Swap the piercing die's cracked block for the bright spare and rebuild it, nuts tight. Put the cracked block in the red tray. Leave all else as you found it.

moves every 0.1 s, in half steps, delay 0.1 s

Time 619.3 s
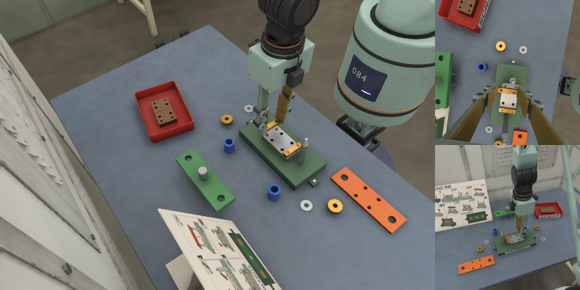C554 R526673392499600499581501559057e542472402

R500512502
hold
hold
hold
R500502500
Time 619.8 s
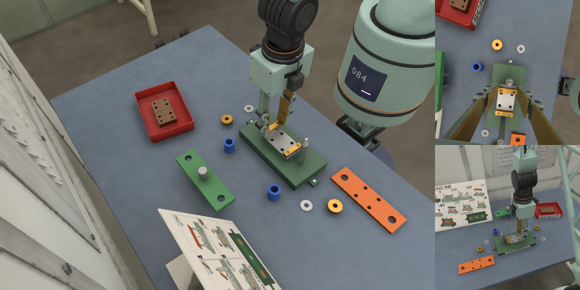C554 R527676393500600500581500559057e539474400

R500506500
R500508500
R500508500
R500508500
R498510500
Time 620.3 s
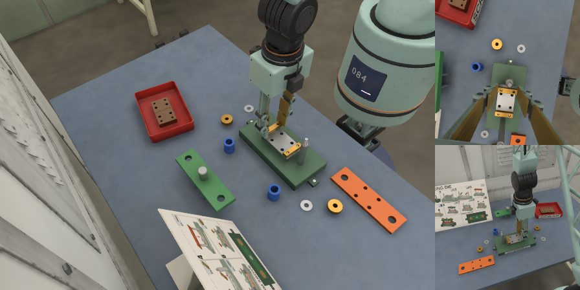C554 R527677393500600500581500559057e537475400

R498510500
R500510500
R502510500
R500510500
R500508500
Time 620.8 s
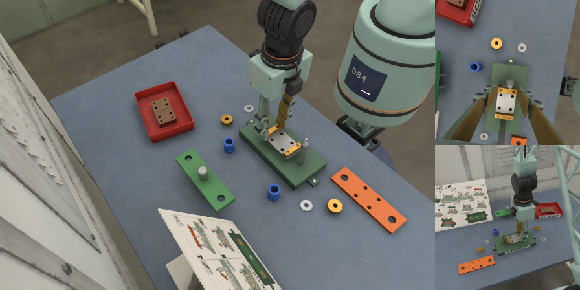C554 R527680393500600500581500559057e535478398

hold
R500502500500500500500
hold
hold
R500500500
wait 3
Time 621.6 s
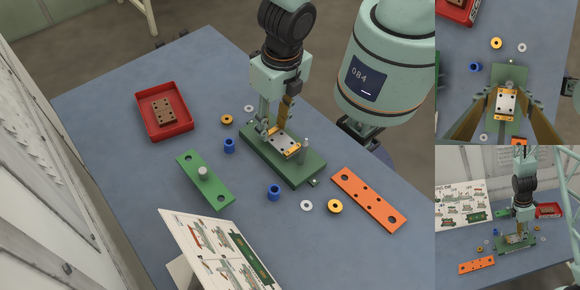C554 R527681393500600500581500559057e534479398

R500500500500500500516
hold
hold
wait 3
R500496500
R500484500
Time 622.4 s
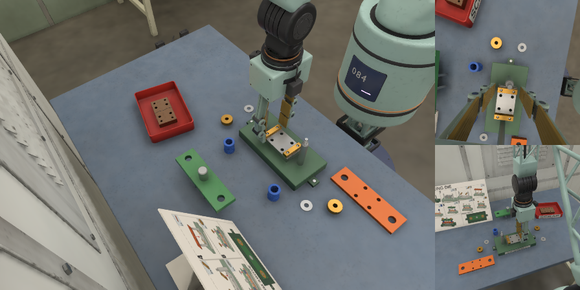C554 R527681393500600500581500559073e534479398

R500464500
R500436500
R508418495
R524412481
R544422463
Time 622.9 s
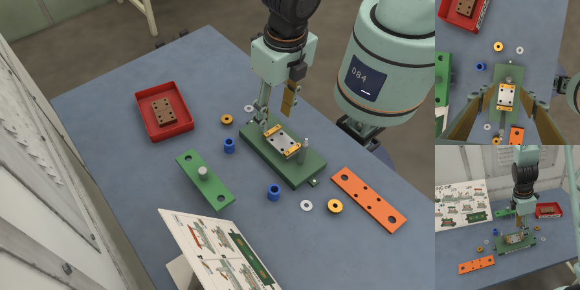C554 R529664391499600499581501559073e550465407

R565444445
R579468433
R587488426
R589498426
R589504428
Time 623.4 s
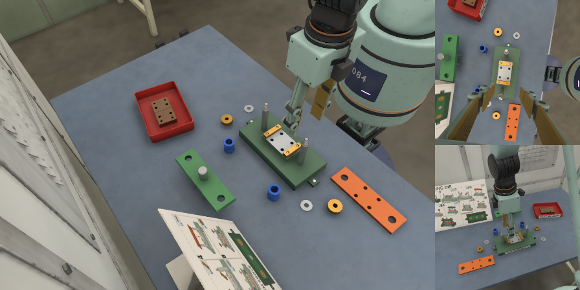C554 R548656375498600501581501559073e571458399

R589506428
R591506428
R591508426
R591516426
R587528430
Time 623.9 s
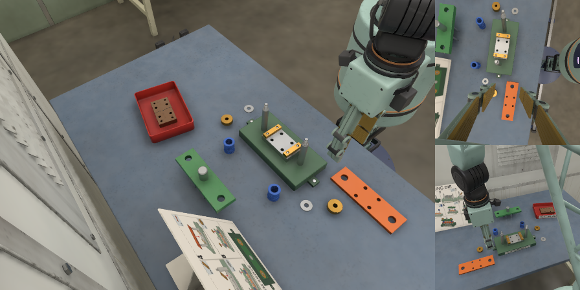C554 R568657358498600501580501560073e584459388

R580546437
R567566449
R543588465
R522596484
R508588495
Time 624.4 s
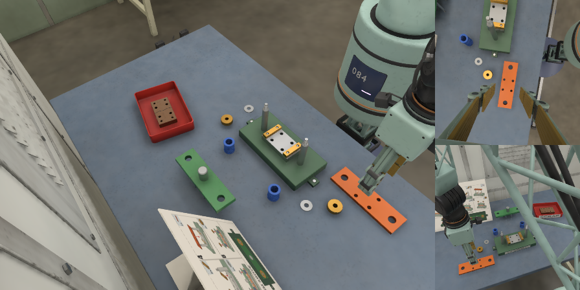C554 R584673345499600501580500560073e592470366

R504570500
R500546502
R500528500
hold
R500504500
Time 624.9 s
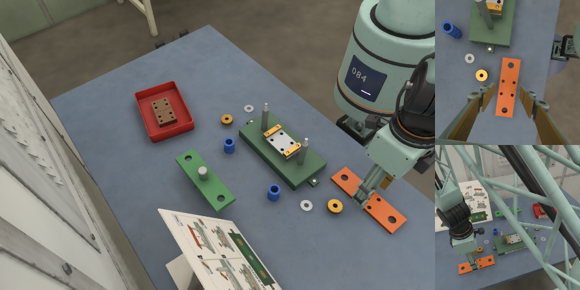C554 R584687345500600500581500559073e586484351

hold
hold
R500510500
R500518500
R500526500
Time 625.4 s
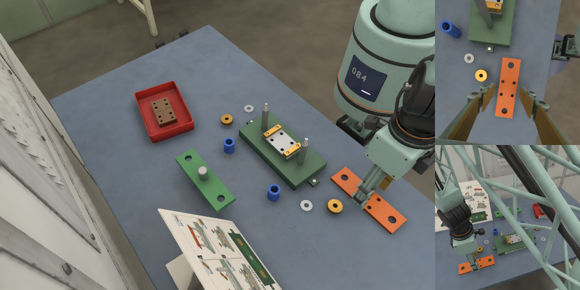C554 R584688345500600500581500559073e586485350

R500526500
R500520500
R500514500
hold
R500502500
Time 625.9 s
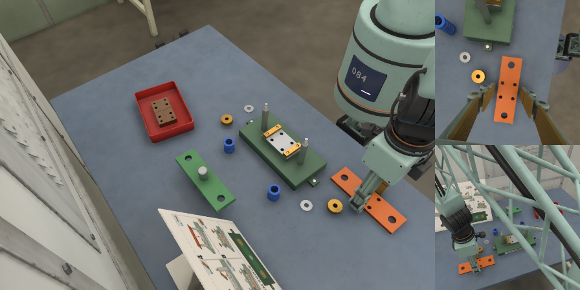C554 R584693345500600500581500559073e584490345

hold
R500500500500500500471
hold
hold
hold
hold
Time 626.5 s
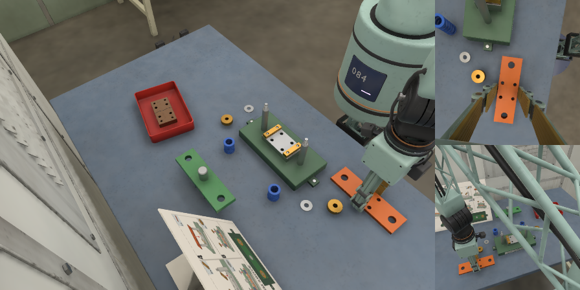C554 R584693345500600500581500559057e584490345

hold
hold
hold
R500488500
R500472500
R502442500
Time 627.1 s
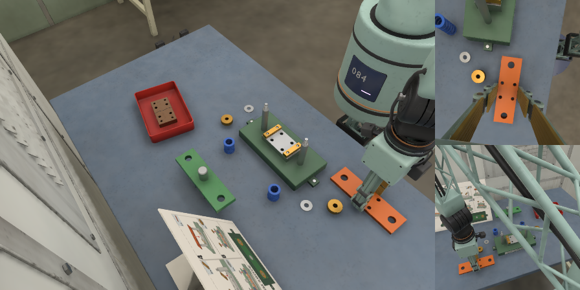C554 R584692345500600500581500559057e585489347

R500418500
R496394504
R487390509
R472396523
R453412535
